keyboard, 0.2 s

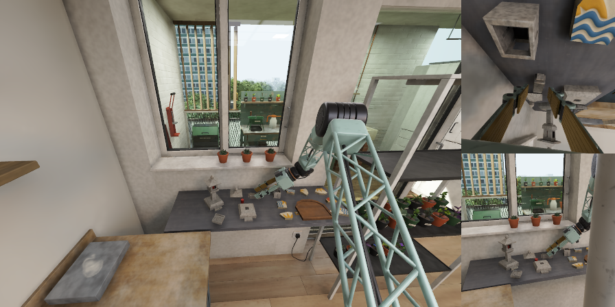R 192 697 851, -75 65 11, -15 0 -99, 56. Camera 751, 0 43 90, 100 0 0

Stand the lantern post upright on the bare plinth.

> a8 f13 w1
